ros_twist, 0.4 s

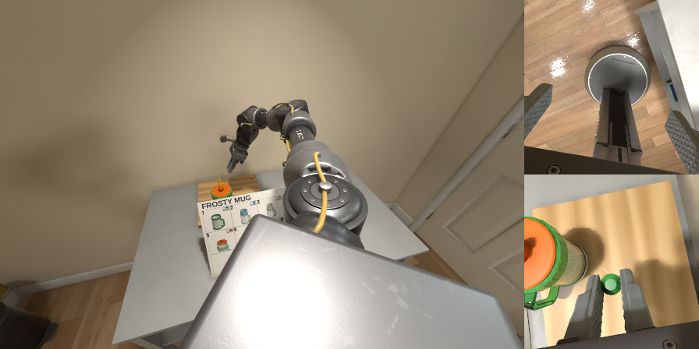R 506 -673 199, 38 30 -88, 64 -77 1, 18. L 362 136 535, 0 0 -100, 0 -100 0, 110. Base. Head -67 40. Camera 83 -79 765, 30 -70 -65, -92 -39 0

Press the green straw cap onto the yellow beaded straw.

right_twist: {linear: {x: -0.037, y: 0.196, z: 0.142}, angular: {x: 0.01, y: 0.01, z: 1.17}}
right_gripper: {position: 0.000}
left_twist: {linear: {x: 0.000, y: 0.000, z: 0.000}, angular: {x: 0.00, y: 0.00, z: 0.00}}
left_gripper: {position: 0.110}
cmd_vel: {linear: {x: 0.000, y: 0.000}, angular: {z: 0.000}}
head: {pan: 0.00, tilt: 0.00}
